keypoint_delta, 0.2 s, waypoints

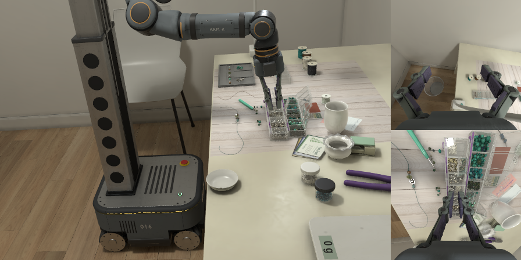R 175 561 1112, 12 99 -1, 99 -12 -6, 10. L 279 272 1748, 83 56 -5, 4 -15 -99, 106. Camera 624, -5 49 87, 100 9 0

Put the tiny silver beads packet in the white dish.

R502509500500501499500501498 L500500500
